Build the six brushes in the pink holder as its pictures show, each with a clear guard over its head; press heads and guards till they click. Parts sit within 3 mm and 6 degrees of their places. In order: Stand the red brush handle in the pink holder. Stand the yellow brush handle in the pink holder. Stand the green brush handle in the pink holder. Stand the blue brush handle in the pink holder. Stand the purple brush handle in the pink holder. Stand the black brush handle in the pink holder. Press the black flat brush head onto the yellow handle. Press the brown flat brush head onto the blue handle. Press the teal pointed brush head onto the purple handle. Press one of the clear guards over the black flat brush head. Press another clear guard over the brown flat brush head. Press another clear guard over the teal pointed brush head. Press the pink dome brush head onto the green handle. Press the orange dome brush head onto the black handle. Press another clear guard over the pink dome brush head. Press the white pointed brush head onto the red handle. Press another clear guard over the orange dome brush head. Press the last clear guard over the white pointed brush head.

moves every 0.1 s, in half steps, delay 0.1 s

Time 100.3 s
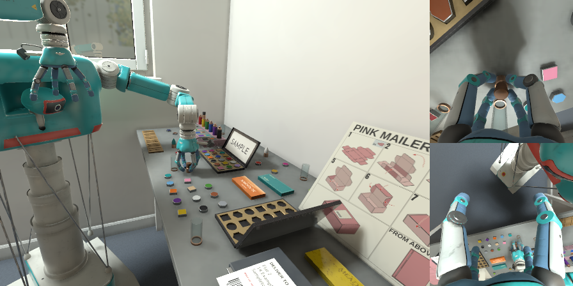C520 R395523417500600501563499578126t500427623i572500623m500572623r428500623e361480353 L479595451500600499559499419023t500518623i520500623m500482623r479500623e460536522

Lt500495500i495500500m500505500r505500500
Lt500501500i495500500m500501500r505500500
L500498502t500501499i500500499m500500499r505500500
Lm500500499r505500500
Lt500494498i491500497m500509497r507500497
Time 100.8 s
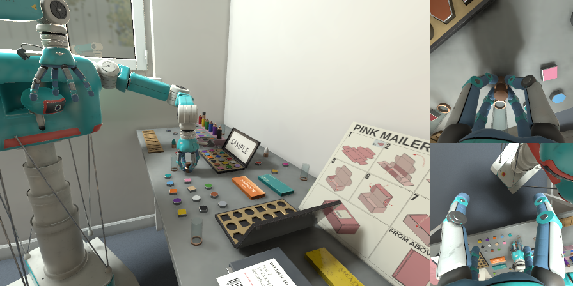C520 R395523417500600501563499578126t500427623i572500623m500572623r428500623e361480353 L479595451500600499559499419020t500517623i517500623m500483623r484500623e460536522

L498494500t500485493i478500489m500521489r519500489
L498476500t500480488i470500481m500529481r526500481
L498452502t500481489
L501432516m500527482r525500483
L505424536
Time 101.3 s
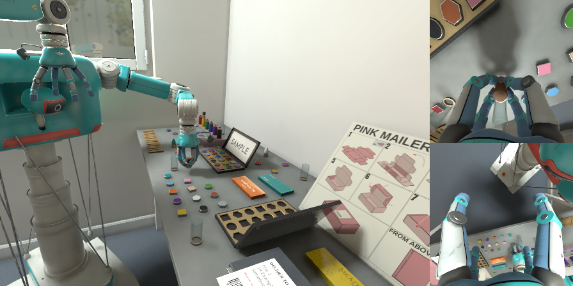C520 R395523417500600501563499578126t500427623i572500623m500572623r428500623e361480353 L479589452500600499559499419015t500514622i515500623m500486623r487500622e460534523

L512436571
L516460601
L519474617
L519478621
L519478621502500502500
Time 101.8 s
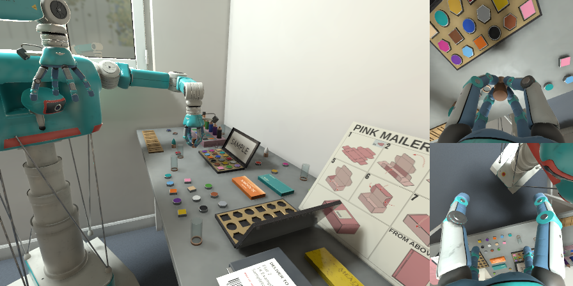C520 R395523417500600501563499578126t500427623i572500623m500572623r428500623e361480353 L483577475500600499559499419015t500514622i515500623m500485623r487500622e456520541

L519476621
L519476619
L519478619r524500484
L519478619
L519478619
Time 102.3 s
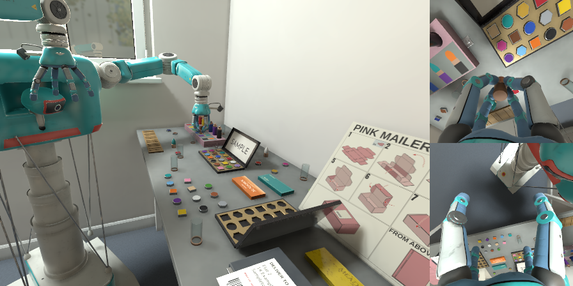C520 R395523417500600501563499578126t500427623i572500623m500572623r428500623e361480353 L489571508500600499559499420015t500514622i515500623m500485623r487500622e442499558

L519478619
L519478619
L519478621500500502500
L519478619
L521478616
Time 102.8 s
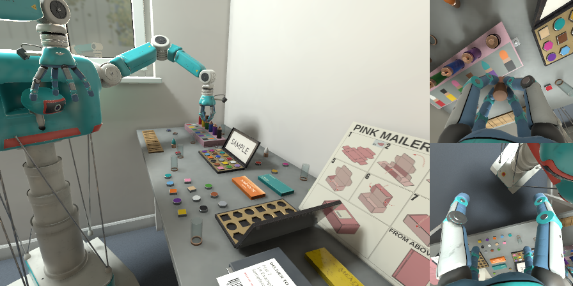C520 R395523417500600501563499578126t500427623i572500623m500572623r428500623e361480353 L495566541500600499560499420015t500514622i515500623m500485623r487500622e433481559

L518480613
L515490597
L511500577i471500481m499527482r523500485
L507514547
L504522520
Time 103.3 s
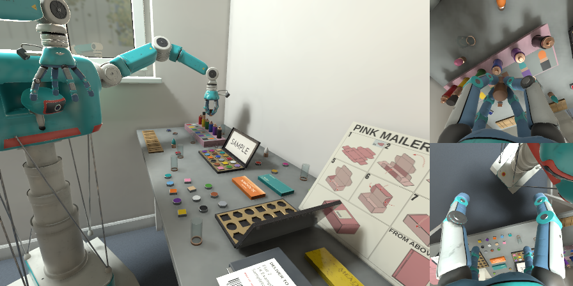C520 R395523417500600501563499578126t500427623i572500623m500572623r428500623e361480353 L500564566500600499560499420015t500514622i515500623m500485623r487500622e432482560

L499516504
hold
L498498500
hold
L500498500
hold
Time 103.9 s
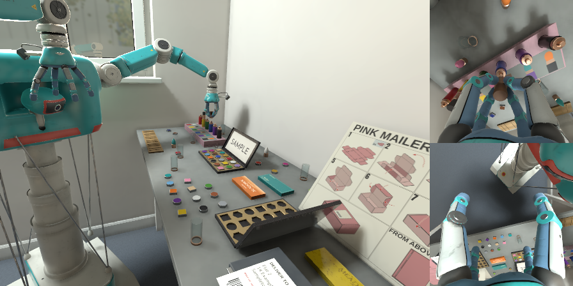C520 R395523417500600501563499578126t500427623i572500623m500572623r428500623e361480353 L500567568500600500560500420015t500514622i515500623m500485623r487500622e433485560

Li471500480m499527482
Lm499527482r523500486
Lm499527482
L500506500502500498500m499527482
L500516500503502495500m498527482
L500518500504500497500m498527482
L500514500m498527482
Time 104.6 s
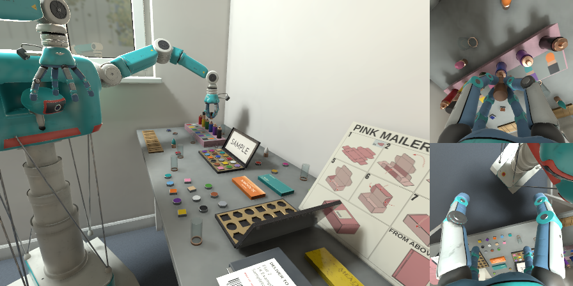C520 R395523417500600501563499578126t500427623i572500623m500572623r428500623e361480353 L500569567502600501559500419015t500514622i515500623m500485623r487500622e434485560

L500512500m498527482
L498510500m498527482
L498506500m498527482
Lt500479487i468499477m498530479r526499483
Lt499477485i466500473m498533475r529499479
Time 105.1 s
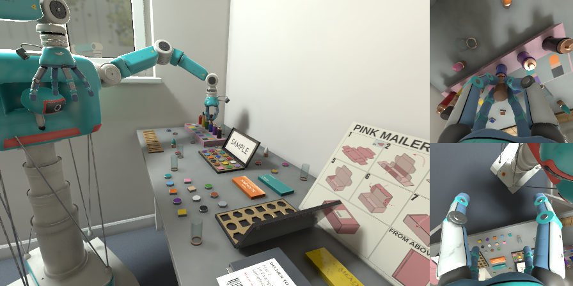C520 R395523417500600501563499578126t500427623i572500623m500572623r428500623e361480353 L501572567502600502560500420015t500514622i515500623m500486623r487500622e434486561

Lt499475482i463500469m498535471r532499475
Lm498535471r532499476
Lm498535471
Lm498535471r531499476
Lm498535472
L498506502t499475483m498535472
L498514502t499475483m498535472
L498522500t499475483m498535472r531499477
R500498502 L498530500m498535472r530499478
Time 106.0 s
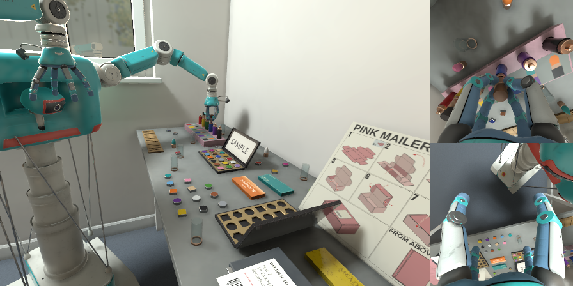C520 R394523417500600501563499578126t500427623i572500623m500572623r428500623e361480353 L501572567503600502560500420014t500514622i515500623m500486622r487500622e434487561

L498540500i464500472r532500474
L498548500
L498556502498502502500
L498558502
L498556502
